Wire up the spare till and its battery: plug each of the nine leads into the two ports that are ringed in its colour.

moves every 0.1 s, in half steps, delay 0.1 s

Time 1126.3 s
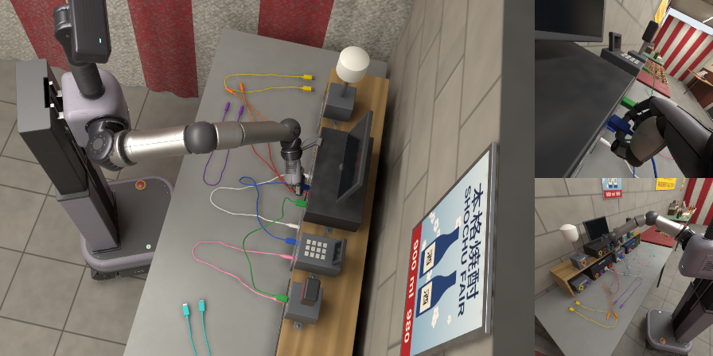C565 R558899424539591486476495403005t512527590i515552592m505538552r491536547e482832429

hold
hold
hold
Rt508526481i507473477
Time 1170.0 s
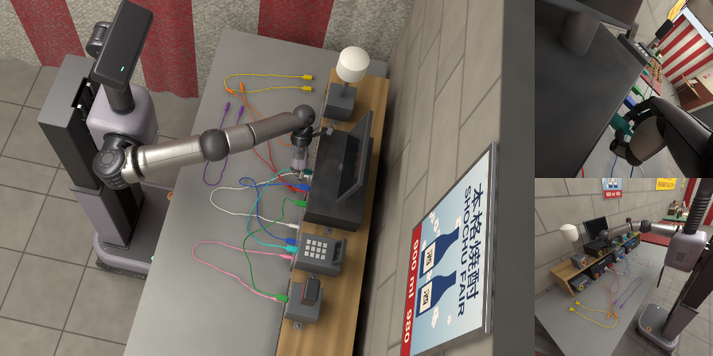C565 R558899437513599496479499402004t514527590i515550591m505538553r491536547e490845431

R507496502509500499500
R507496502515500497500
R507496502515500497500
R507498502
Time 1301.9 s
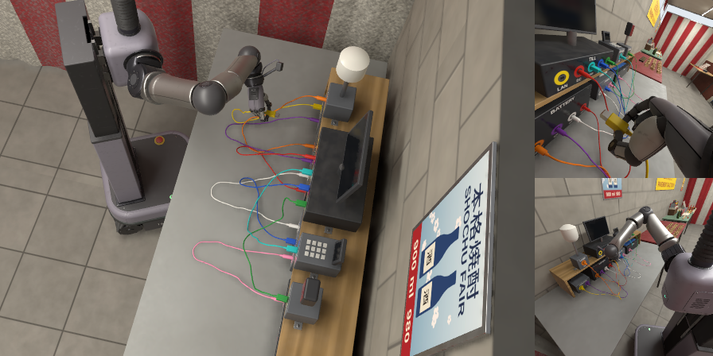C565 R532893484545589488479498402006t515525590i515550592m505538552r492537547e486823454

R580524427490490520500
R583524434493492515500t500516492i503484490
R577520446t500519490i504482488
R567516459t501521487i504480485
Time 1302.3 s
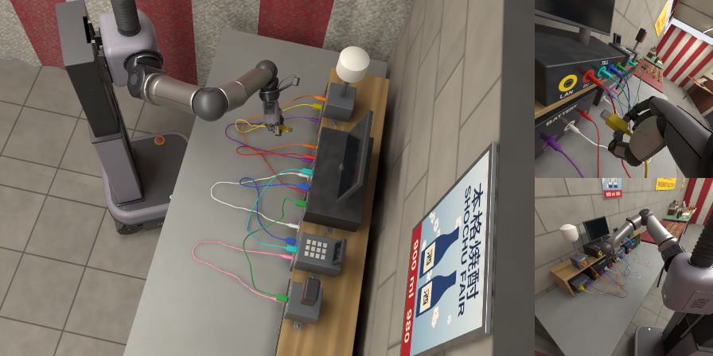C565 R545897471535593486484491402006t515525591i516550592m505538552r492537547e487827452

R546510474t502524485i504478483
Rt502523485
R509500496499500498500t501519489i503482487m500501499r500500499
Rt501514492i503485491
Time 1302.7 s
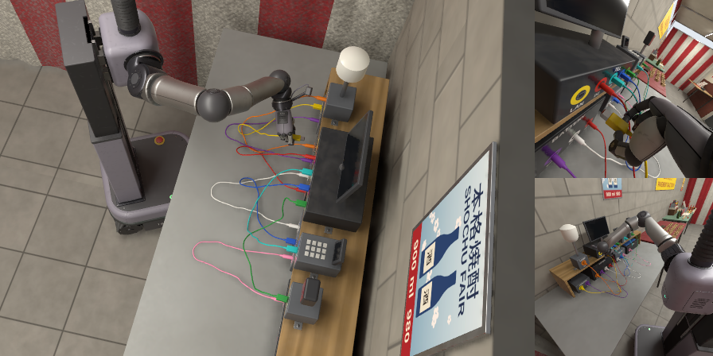C565 R552899467534593486485491402005t514526590i516550592m505538552r492537547e489829453

Rt501512495i502486492
hold
hold
Rm500499501r500500501
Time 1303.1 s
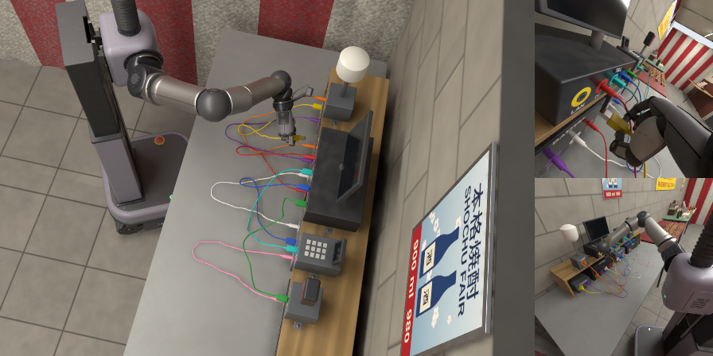C565 R552899467534593486485490402005t514526590i516550592m505539551r492537546e489829453

hold
hold
hold
hold
R516498498497510510500
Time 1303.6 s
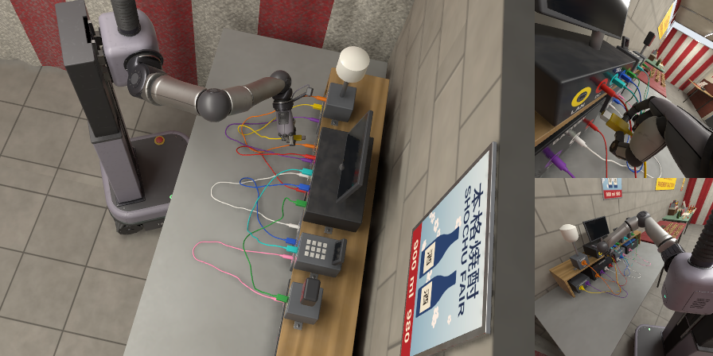C565 R552899467534593486485490402005t513526590i516550592m505538552r492537547e489829453

R534498495496520518500t503513494i502486491
R546498496496528525500
R548498497496530525500
R534498500499522518500t503516492i504484488
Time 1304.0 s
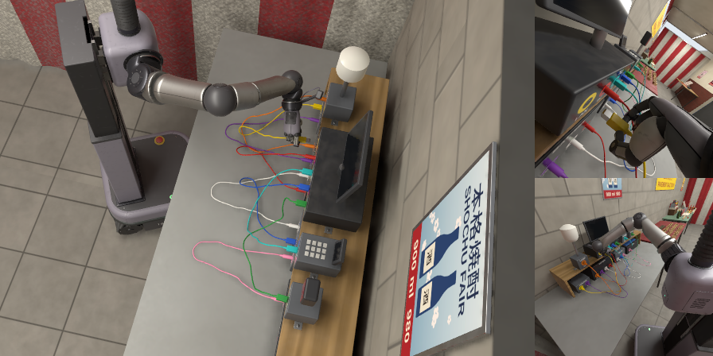C565 R557899465524595481476487404005t514526590i515550592m505538552r492537547e493830459

Rt503519490i504481486
Rt503521488i505479484
Rt502517492i504482488
Rt502513495i503486491
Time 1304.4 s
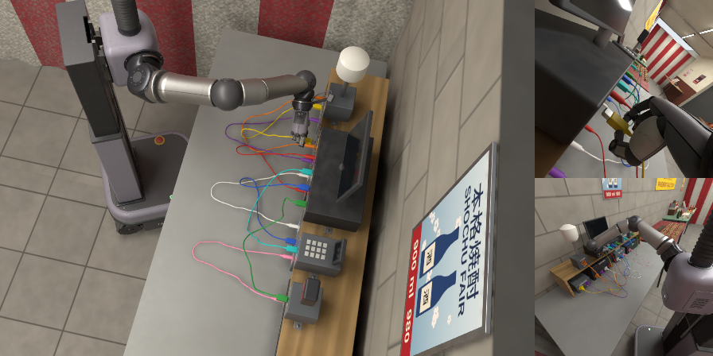C565 R560899465516596479470485406005t515526590i515550592m505538552r492537547e498833465

hold
hold
hold
R500496500497490502500
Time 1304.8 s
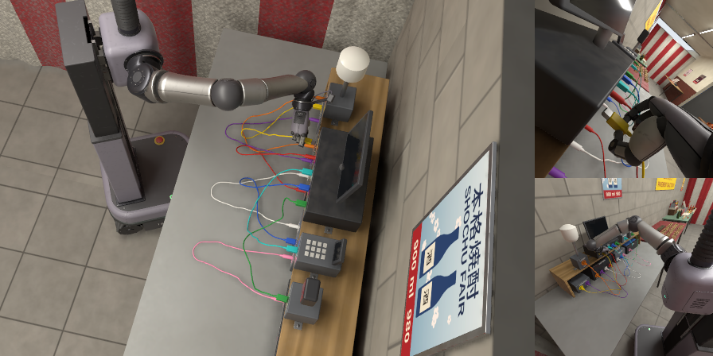C565 R560899465516596479470485406005t515526590i515550592m505538552r492537547e498833465

R504496499496480505500
R509498499496476508500
R512498499498480507500
R514498499498486504500
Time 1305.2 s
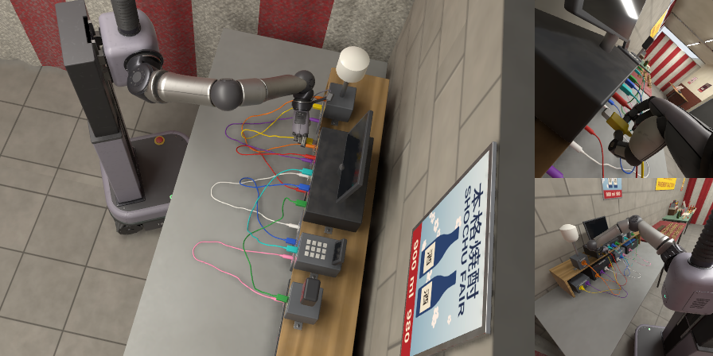C565 R561899465516597479479483404005t515526590i515550592m505538552r492537547e497832465

R513498501
R508498501
Rt501514493i503485489
R504496502t502517491i504482487
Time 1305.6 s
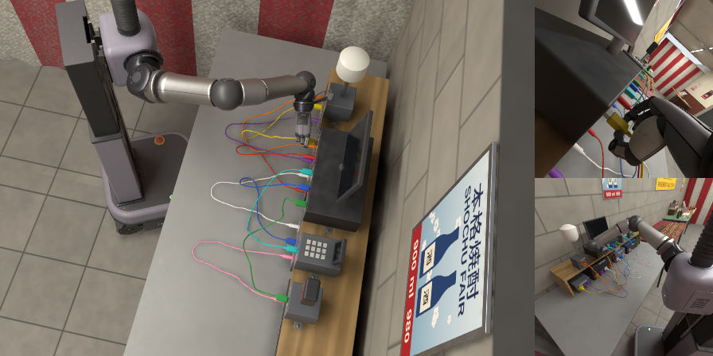C565 R563899464515597479484482403005t515526590i515550592m505538552r492537547e498833465

Rt502520489i505480485
Rt503522487i505478482
Rt503525485i506477480
Rt504527482i507475477
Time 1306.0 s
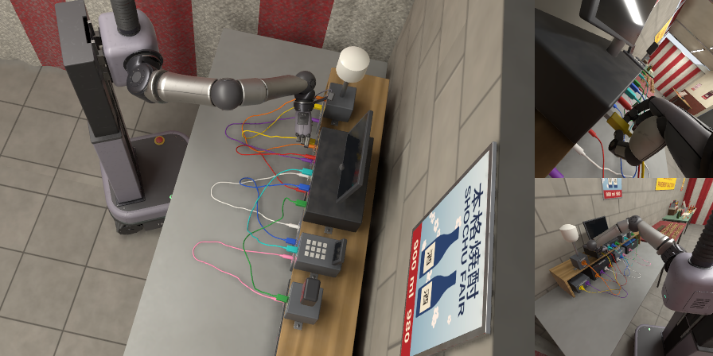C565 R563899464515597479484482403005t515526590i515550592m505538552r492537547e498833465

Rt504526483
hold
hold
hold
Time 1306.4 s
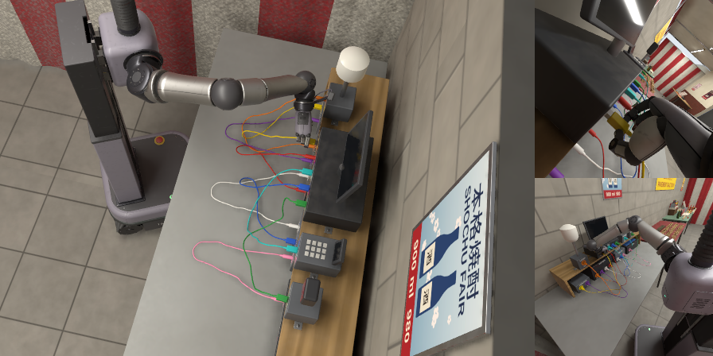C565 R563899465515597479484482403004t515527590i515550592m505538552r492537547e498833465

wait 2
R508496501
R515496504
R521496505
R525496507
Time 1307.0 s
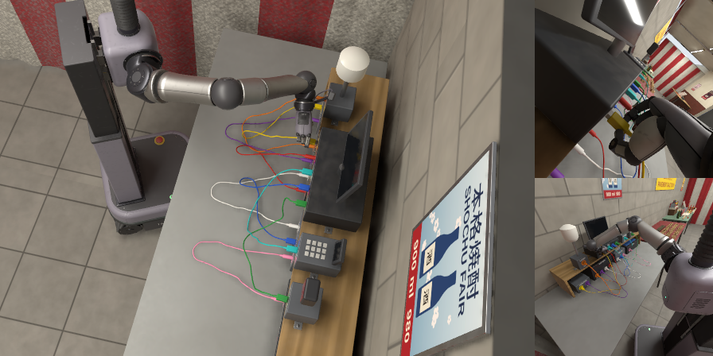C565 R564899465515597479484482403004t515527590i515550592m505538552r492537547e498833466

R522496506
hold
hold
Rt505525482i507474478
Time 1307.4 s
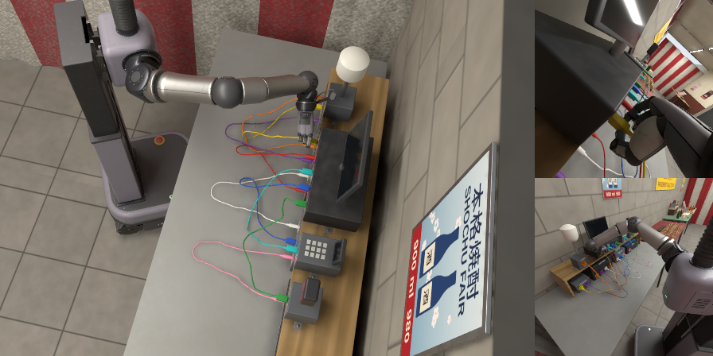C565 R564899465515597479483482403004t514528590i515551592m505538552r492537547e499834467

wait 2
R517498503
R518498501
R520496503508500497500
R518494507516500495500
hold
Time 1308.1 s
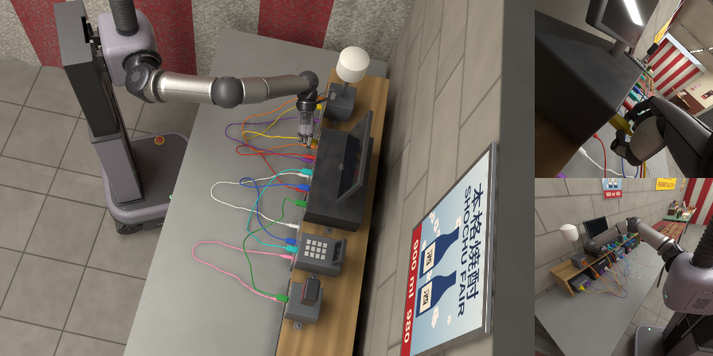C565 R565899465515597480483483403004t513529589i515551592m505538552r492537547e499834467

R518494507510498497500
R516496505497498500500
R517498503486498501500
R514500499478498504500
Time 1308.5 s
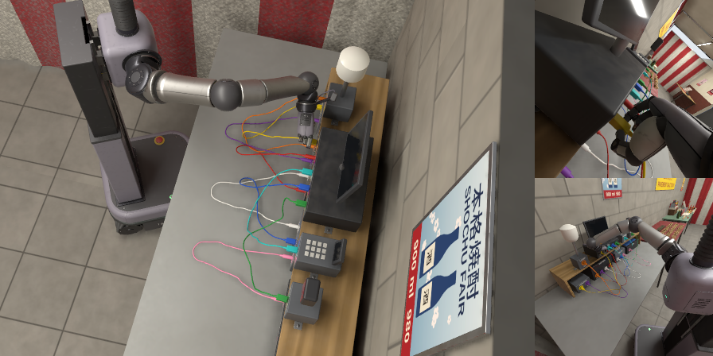C565 R565899465516597485483487402004t513529590i515552593m505538552r492537547e498834466

R515502497475498503500
hold
hold
R516498501504500499500
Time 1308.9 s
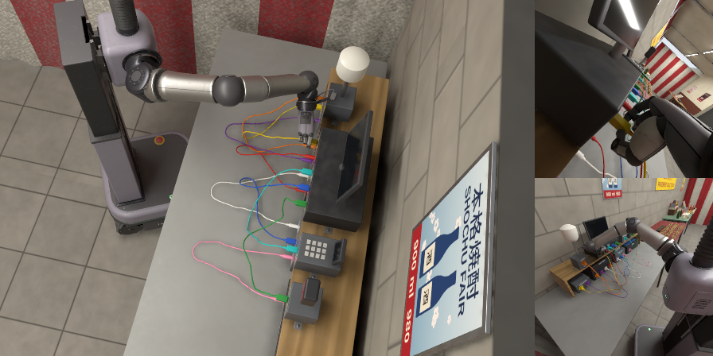C565 R565899464514595473484476404003t513529589i515552593m505538552r492537547e500835470

R515496504513500498500
hold
hold
hold
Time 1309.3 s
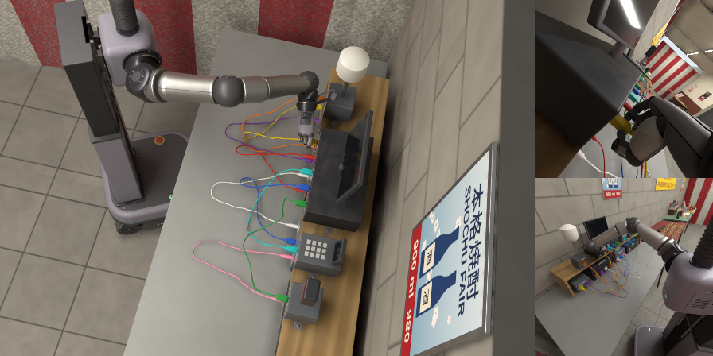C565 R565899464515596477483479404003t513529589i515551592m505538552r492537547e500834468

hold
R518498507
R521498509504498499500
R523500511510498497500
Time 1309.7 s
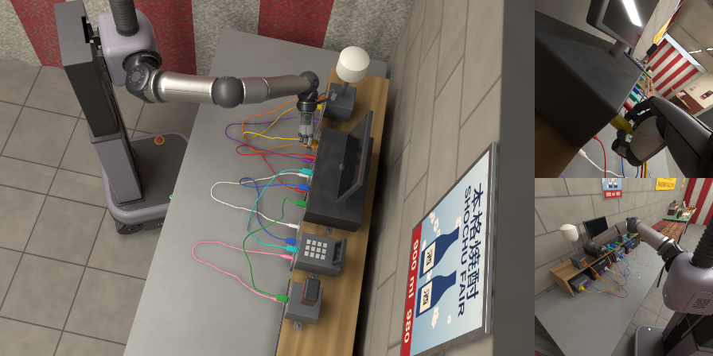C565 R565899464515596478483481403003t513529589i515552592m505538552r492537547e500835468

R522500514516498495500
R521500512516498495500
R520500510510498497500
R519498509497498500500t506523484
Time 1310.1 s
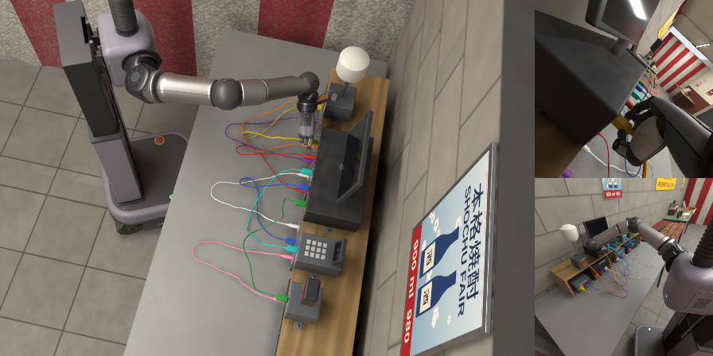C565 R566899465517597485483487402002t512530588i515552592m505538552r492537547e499835467

R518496504485498503500
R517494503478498504500
R516494501475498503500
R514494502481498504500
